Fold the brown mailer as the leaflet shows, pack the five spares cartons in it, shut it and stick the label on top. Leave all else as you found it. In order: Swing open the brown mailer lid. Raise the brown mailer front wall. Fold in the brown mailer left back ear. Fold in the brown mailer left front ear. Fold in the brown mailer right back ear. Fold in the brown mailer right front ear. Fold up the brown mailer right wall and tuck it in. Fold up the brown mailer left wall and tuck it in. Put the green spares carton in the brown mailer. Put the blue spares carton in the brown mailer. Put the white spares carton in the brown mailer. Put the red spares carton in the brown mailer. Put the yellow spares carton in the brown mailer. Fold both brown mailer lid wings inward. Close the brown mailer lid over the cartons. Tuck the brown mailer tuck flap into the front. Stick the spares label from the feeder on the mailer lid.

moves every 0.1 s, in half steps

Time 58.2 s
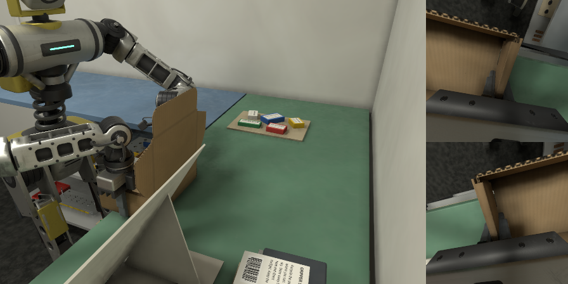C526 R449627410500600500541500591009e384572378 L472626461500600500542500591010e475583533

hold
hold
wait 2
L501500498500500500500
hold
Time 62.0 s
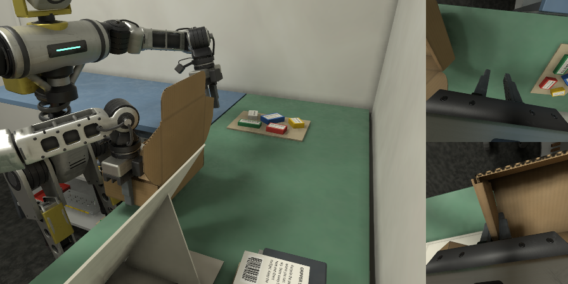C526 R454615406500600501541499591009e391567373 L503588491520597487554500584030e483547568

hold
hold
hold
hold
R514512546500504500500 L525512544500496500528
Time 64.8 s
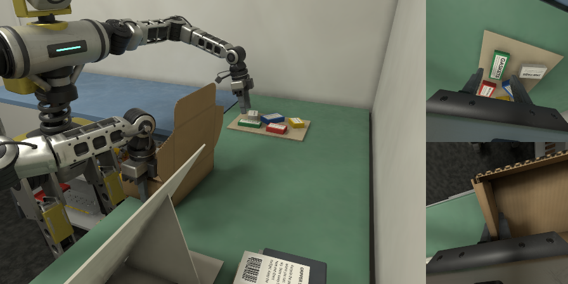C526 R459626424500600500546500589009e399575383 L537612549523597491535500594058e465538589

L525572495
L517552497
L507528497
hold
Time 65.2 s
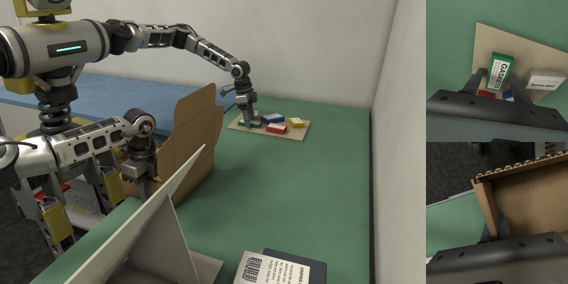C526 R459626424500600500546500589009e399575383 L541624548522597491535500594058e469544585

hold
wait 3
L501500503
hold
hold
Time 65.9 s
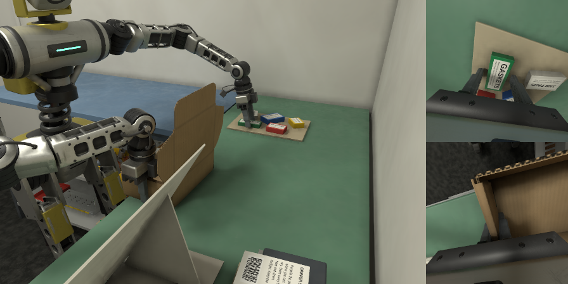C526 R459626424500600500546500589009e399575383 L541624549523597492535500594058e469544585

hold
R500502500500500500531 L500500500500500500474
hold
hold
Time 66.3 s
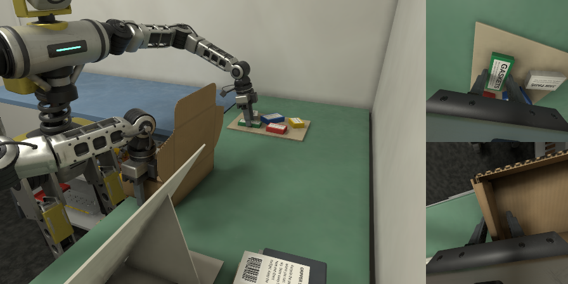C526 R459627424500600500546500589040e400575383 L541624549523597492535500594039e469544585

hold
R500476500 L494478501
R500432500 L483440503500500500492
R498402496 L468418490
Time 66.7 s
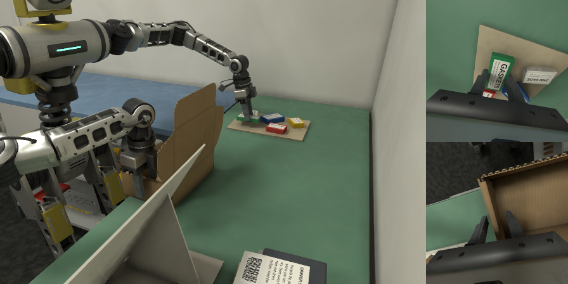C526 R459617424501600500546499589040e400573382 L539616549523597492535500594039e467541587

R491400492e513442475 L451428466500502500500
R477412477e495424458 L433454435500504500500
R455424457e467424446 L418474407500506500500
R440438439e440434442 L405486391499506502500
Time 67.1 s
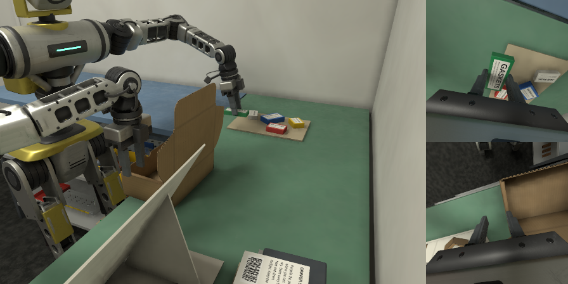C526 R452599417501600500546500589040e399559374 L524607533523597491538500593039e463536590

R435448426e421444445 L401490386499506502500
R449460426503488495500e413460454 L403490384500506500500
R472474439507466483500 L403490384500506500500
R490484447510450475500 L405490384499506502500e559546443
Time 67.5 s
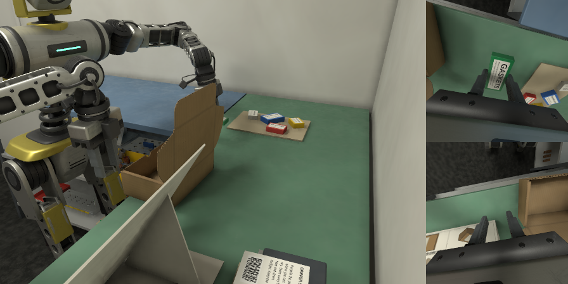C526 R444592403509600504531493595040e381550364 L503605509523597490542500591039e469543585

R500486451510444471500 L411492383499504502500
R504488449512444469500 L420494379500504500500
R505488447512444469500 L427500377
R505486447510444468500 L435500375500502500500
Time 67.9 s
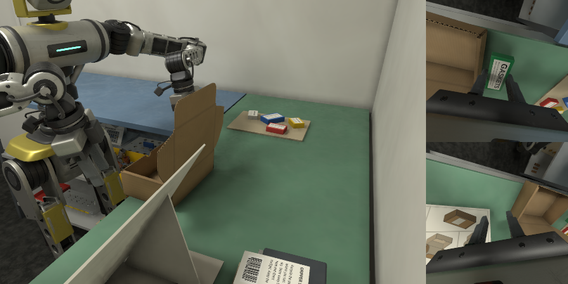C526 R444589392526594520488482598040e364550361 L486604483522597490544500590039e485555563

R505486450510444468500 L439502373499502502500
R503488461507456476500 L442502370499504502500e526536343
R501494481504478488500 L442504370e510524341
L440502371e496510347
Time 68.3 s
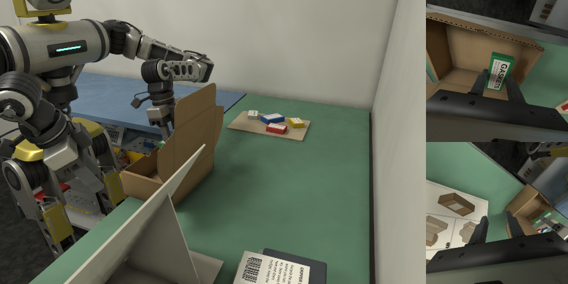C526 R445587385532589532461482590040e356550361 L474604455521597490545500589039e491564530

L440502371498504499500e487488353
R500500500 L453500399e485486392
L476500450e489494449
hold
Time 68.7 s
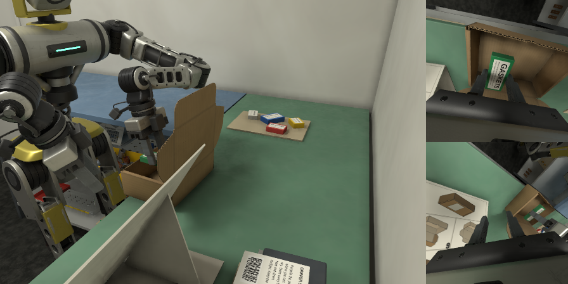C526 R445587385532589532461482590040e356550361 L466605438522597489546499589039e488562507

hold
hold
hold
L509532494
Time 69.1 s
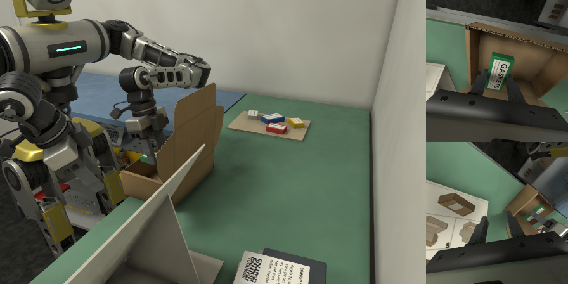C526 R445587385532589532461482590040e356550361 L466605438522597488547500588039e488562507

R500500500 L518566488
L516582491
L508578496
L503560499
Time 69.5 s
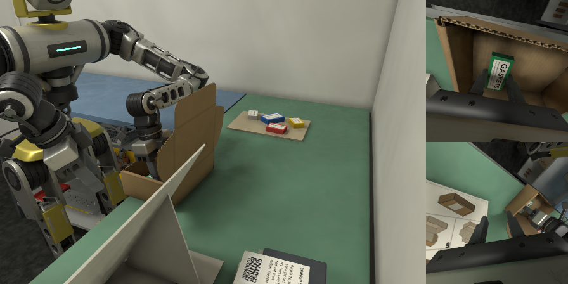C526 R445587385532589532461482590040e356550361 L469622437522597489546500589039e486569509

L500538500
L500518500
hold
hold
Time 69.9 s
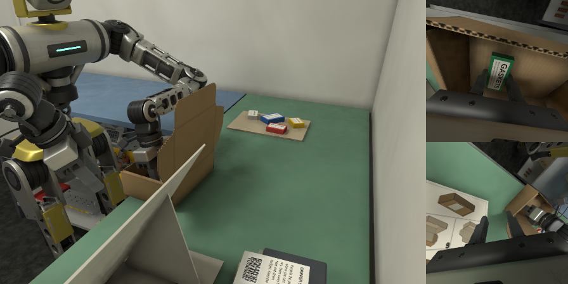C526 R445587385532589532461482590040e356550361 L469625437522597489547500588039e485571509

L500500500500498500514
L500500500500498500511
L498500499500500500500
hold
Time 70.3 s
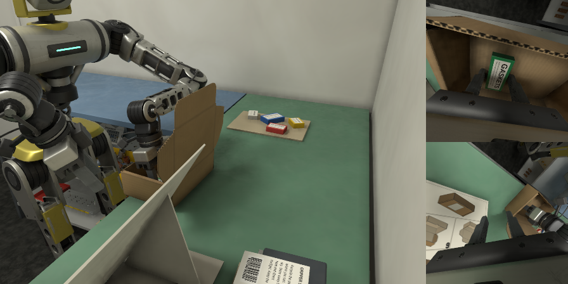C526 R445587385532589532461482590040e356550361 L469625437522597489546500589050e485571509

L499492502
L497454505e511476498
L496416509e518460498
L504410529500498500500e521460515
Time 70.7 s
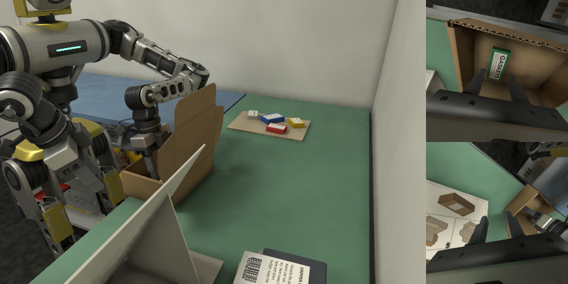C526 R445587385532589532461482590040e356550361 L468613438522597488546500589050e487567509

L518432559500494500500e523470545
L538462592500490500500e525478590
L552484618502488501500
L559496633502486501500
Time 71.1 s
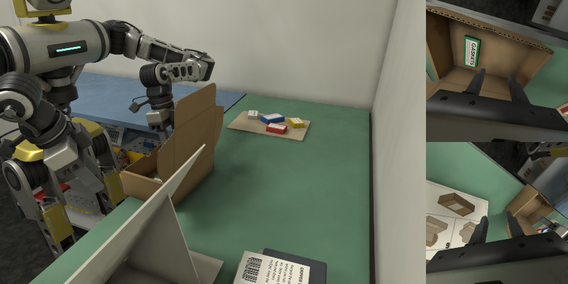C526 R445587385532589532461482590040e356550361 L477606459522597490540500592050e492562527

L561498634500486500500
L561498634500486500500
L562498632502486501500
L570500628503482499500
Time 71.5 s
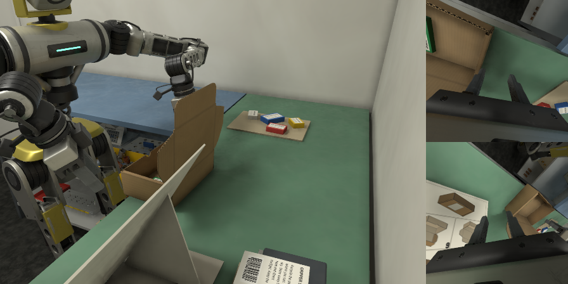C526 R445587385533589532461482590040e356550361 L490605488523597492530501596050e486555560

L580500621503478499500
L594502611500472500500
L604502603500468500500
L606502600500468500500
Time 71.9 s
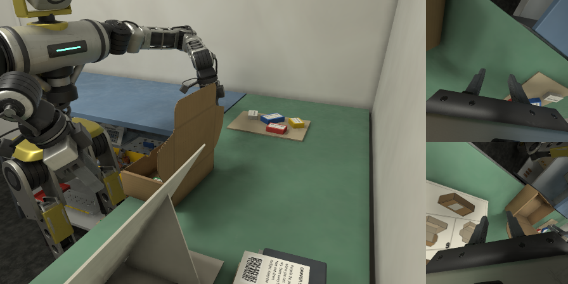C526 R445587385533589532461482590040e356550361 L510606511524597497509500600050e475546579

L607502598500468500500
L608502601501466498500
L608502601501466498500
L607502598500468500500
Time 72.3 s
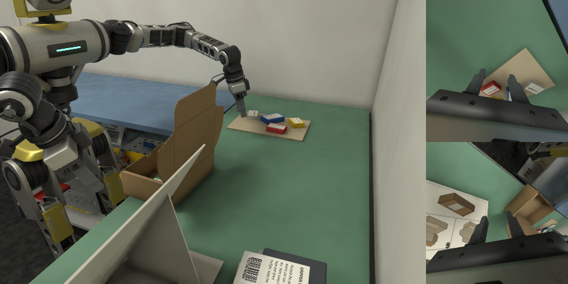C526 R445587385533589532461482590040e356550361 L533606533524597503485500599050e471543583

L607504598500468500500e519504484
L608504597501466498500e525506474
L605504594501468498500
L588514580503474499500
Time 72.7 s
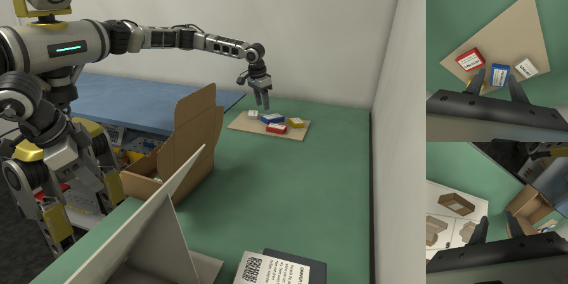C526 R445587385533589532461482591040e356550361 L555607554522597508462501592050e476545578

L567522561503478499500
L538518533
L513506509501496498500
hold
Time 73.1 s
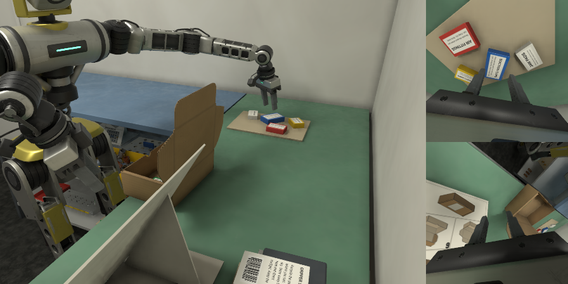C526 R445587385532589532461482590040e356550361 L562610560521597511455500589050e481548572

hold
hold
hold
L501502498
hold
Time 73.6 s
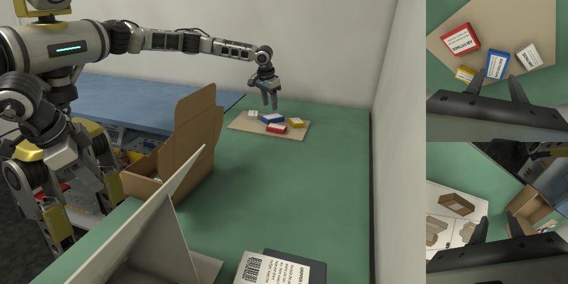C526 R445587385532589532461482590040e356550361 L562610560522597511455500589050e481548572

hold
hold
L500500500500500500523
hold
hold
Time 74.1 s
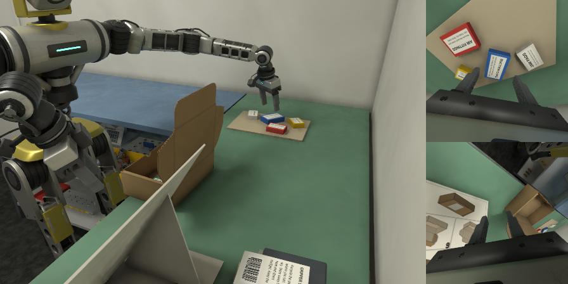C526 R445587385532589532461482590040e356550361 L562610560522597511455500589073e481548571

hold
L506518502
L517552504
L521570505
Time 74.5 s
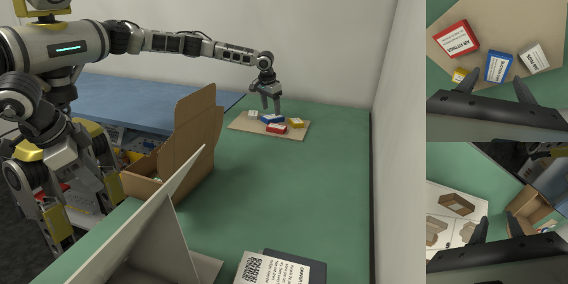C526 R445587385532589532461482590040e356550361 L564617560521597511455500589073e482550569

L518562505
L508540506
L503516502
hold
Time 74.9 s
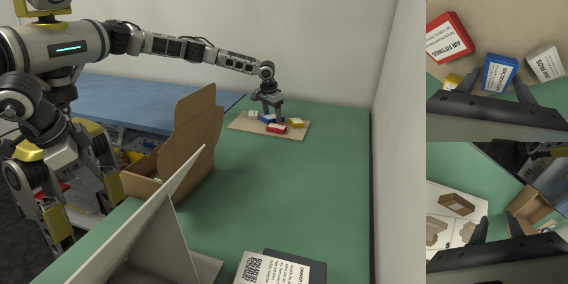C526 R445587385532589532461482590040e356550361 L566624561522597511455500589073e485554564

hold
L500500500
L499500502500500500474
hold
L500500500
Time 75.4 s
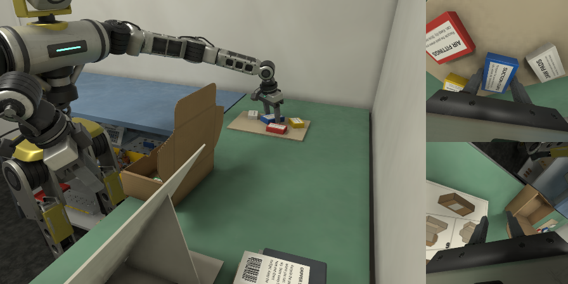C526 R445587385532589532461482590040e356550361 L566624561522597511455500589054e484554564

hold
L495480497
L488444492500500500493
L474424482500502500504
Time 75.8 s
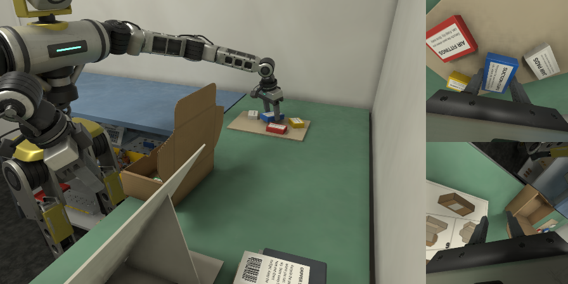C526 R445587385532589532461482590040e356550361 L566621560522597511455500589054e483552567

L453430465500508500500
L434452445499516502500
L415474427499526502500
L402488413499530502500
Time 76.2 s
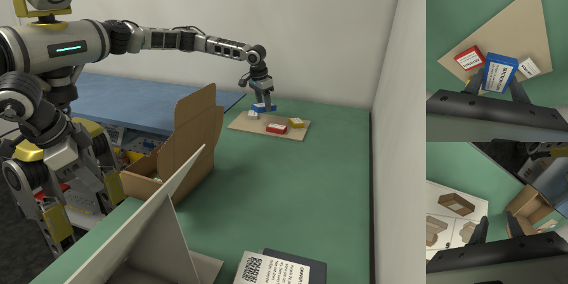C526 R445587385532589532461482590040e356550361 L552608549523597509465500594054e476546578

L395494406499532502500
L393494405499532502500
L393494405501532503500
L395494406501532503500
